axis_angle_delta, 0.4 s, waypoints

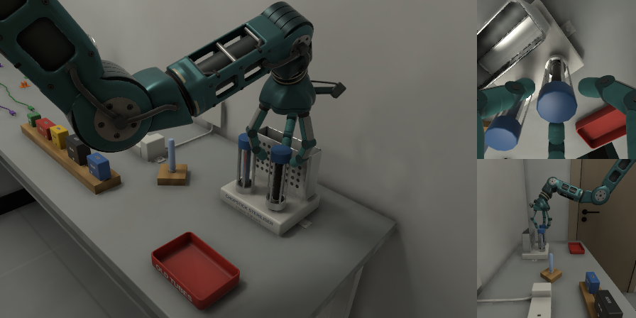R 486 274 1003, 0 0 -100, -41 -91 0, 52, tips 0 -34 152, 30 17 152, -30 17 153. Base. Camera 355 -341 1352, 7 86 -51, 100 -6 4

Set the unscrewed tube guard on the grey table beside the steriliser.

position: -0.1 0.0 -0.1; rotation: -0.19 0.18 0.96 1.9; gripper: 2.5; thumb: 0.0 1.5 0.0; index: -1.2 -0.7 0.1; middle: 1.3 -0.7 0.0
base: 0.1 0.0 0.1
